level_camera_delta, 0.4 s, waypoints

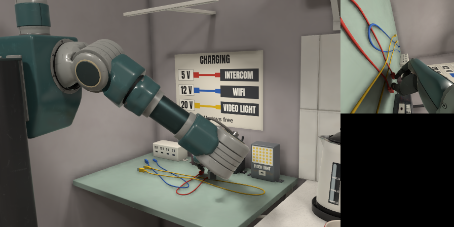R 115 432 1221, 16 75 65, -84 -23 48, 4, tips 15 33 125, 16 60 126, 6 44 75, -10 40 66, -22 39 60. Base. Camera 455, -1 17 99, 100 5 0

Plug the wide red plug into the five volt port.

R500502500500500500501t500500500i500501500m500500500l500500500 B500500500
